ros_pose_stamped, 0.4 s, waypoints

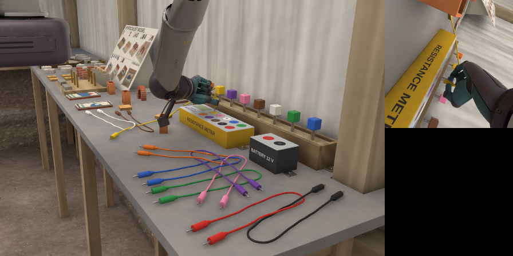R 590 110 83, 93 -18 -33, 18 98 -2, 0, tips 19 38 106, 18 59 107, 6 45 62, -10 43 55, -22 42 50. Base. Camera 28 -824 352, 43 85 -31, 89 -45 1
pose: {position: {x: 0.5904, y: 0.1104, z: 0.0832}, orientation: {x: 0.067, y: 0.813, z: -0.060, w: 0.576}}
gripper: {position: 0.0000}
thumb: {thumb_x: 0.0185, thumb_y: 0.0382, thumb_z: 0.1058}
index: {index_x: 0.0183, index_y: 0.0588, index_z: 0.1072}
middle: {middle_x: 0.0062, middle_y: 0.0453, middle_z: 0.0624}
ring: {ring_x: -0.0101, ring_y: 0.0435, ring_z: 0.0552}
little: {little_x: -0.0224, little_y: 0.0420, little_z: 0.0502}
base: {forward: 0.0000, left: 0.0000, turn_left: 0.000}

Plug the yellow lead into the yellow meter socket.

pose: {position: {x: 0.5900, y: 0.1108, z: 0.0741}, orientation: {x: 0.063, y: 0.815, z: -0.059, w: 0.573}}
gripper: {position: 0.0009}
thumb: {thumb_x: 0.0195, thumb_y: 0.0471, thumb_z: 0.1013}
index: {index_x: 0.0197, index_y: 0.0507, index_z: 0.1029}
middle: {middle_x: 0.0063, middle_y: 0.0453, middle_z: 0.0623}
ring: {ring_x: -0.0104, ring_y: 0.0429, ring_z: 0.0559}
little: {little_x: -0.0221, little_y: 0.0420, little_z: 0.0501}
base: {forward: -0.0002, left: 0.0004, turn_left: 0.000}
